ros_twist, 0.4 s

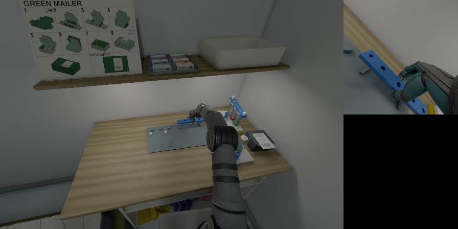R 699 -65 80, 7 1 -100, 100 6 7, 28, tips 13 20 104, 18 60 105, 3 61 105. Base. Camera 25 150 711, 76 -8 -64, -10 -99 0

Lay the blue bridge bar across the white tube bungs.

twist: {linear: {x: -0.163, y: -0.130, z: 0.079}, angular: {x: 0.00, y: 0.01, z: 0.02}}
gripper: {position: 0.013}
thumb: {thumb_x: 0.000, thumb_y: 0.000, thumb_z: 0.000}
index: {index_x: 0.000, index_y: 0.000, index_z: 0.000}
middle: {middle_x: 0.000, middle_y: 0.000, middle_z: 0.000}
cmd_vel: {linear: {x: 0.000, y: 0.000}, angular: {z: 0.000}}
